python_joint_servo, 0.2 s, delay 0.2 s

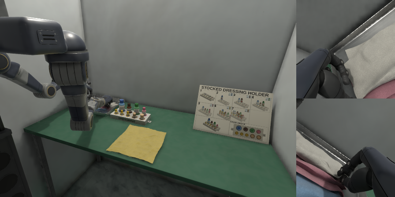R joints -36 30 11 50 -75 -23 77, 665 45 35, 58 7 -81, 81 5 59, 0, tips 13 41 123, 25 49 125, 6 58 123, -10 43 56, -22 42 51. L joints 6 52 4 38 3 -56 -11, 705 266 42, -5 0 -100, -100 1 5, 46, tips 9 11 123, 19 -32 101, 4 -69 125, -10 -40 66, -22 -39 59. Torso joints 599. Base. Camera -319 -621 541, 89 29 -36, 32 -95 3
right.servo_j([-0.627, 0.525, 0.187, 0.877, -1.314, -0.395, 1.339])
right.gripper.move(0.000)
right.move_thumb(0.013, 0.041, 0.123)
right.move_index(0.025, 0.049, 0.125)
right.move_middle(0.006, 0.058, 0.123)
right.move_ring(-0.010, 0.043, 0.056)
right.move_little(-0.022, 0.042, 0.051)
left.servo_j([0.111, 0.904, 0.065, 0.666, 0.050, -0.978, -0.189])
left.gripper.move(0.046)
left.move_thumb(0.009, 0.011, 0.123)
left.move_index(0.019, -0.032, 0.101)
left.move_middle(0.004, -0.069, 0.125)
left.move_ring(-0.010, -0.040, 0.066)
left.move_little(-0.022, -0.039, 0.059)
torso.move(0.599)
base.move(0.000, 0.000, 0.000)

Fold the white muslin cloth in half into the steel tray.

right.move_thumb(0.016, 0.050, 0.120)
right.move_index(0.022, 0.041, 0.122)
right.move_middle(0.006, 0.057, 0.123)
right.move_ring(-0.010, 0.042, 0.056)
left.servo_j([0.104, 0.860, 0.068, 0.689, 0.059, -0.919, -0.193])
left.move_index(0.019, -0.030, 0.096)
left.move_middle(0.005, -0.069, 0.125)
left.move_little(-0.021, -0.039, 0.059)
